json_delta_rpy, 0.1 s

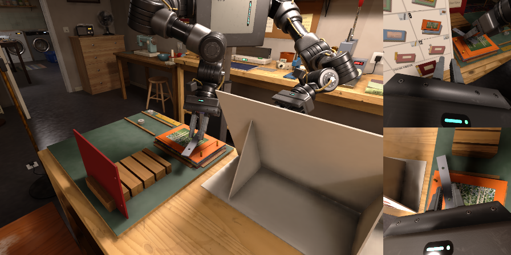R 615 -272 80, 47 -30 -83, -55 -84 -1, 23. L 665 -68 135, 20 -86 -48, -98 -14 -15, 15. Base. Camera 1156 -391 413, -86 17 -48, 19 98 0

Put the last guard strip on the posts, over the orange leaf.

{"right": {"position": {"x": 1.7, "y": 9.2, "z": 0.9}, "rotation": {"roll": 0.1, "pitch": 0.2, "yaw": -4.1}, "grip": 0.09}}
